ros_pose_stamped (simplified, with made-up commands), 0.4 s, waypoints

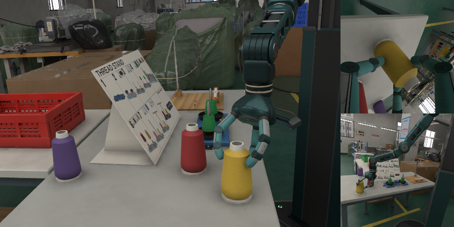R 517 245 824, 59 25 -77, 70 31 64, 61, tips 0 -38 152, 34 20 152, -33 19 152. Base. Camera 941 764 1145, -43 -85 -30, -88 47 -6
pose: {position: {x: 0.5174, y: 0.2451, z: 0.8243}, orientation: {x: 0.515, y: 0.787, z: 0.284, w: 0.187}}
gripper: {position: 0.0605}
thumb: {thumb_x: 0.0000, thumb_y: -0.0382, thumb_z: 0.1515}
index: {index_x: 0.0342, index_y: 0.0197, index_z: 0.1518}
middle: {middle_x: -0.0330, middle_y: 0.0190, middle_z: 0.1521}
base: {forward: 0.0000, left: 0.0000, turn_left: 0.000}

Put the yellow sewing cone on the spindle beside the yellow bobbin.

pose: {position: {x: 0.5177, y: 0.2454, z: 0.8428}, orientation: {x: 0.515, y: 0.787, z: 0.284, w: 0.187}}
gripper: {position: 0.0416}
thumb: {thumb_x: 0.0000, thumb_y: -0.0302, thumb_z: 0.1505}
index: {index_x: 0.0196, index_y: 0.0114, index_z: 0.1481}
middle: {middle_x: -0.0186, middle_y: 0.0108, middle_z: 0.1482}
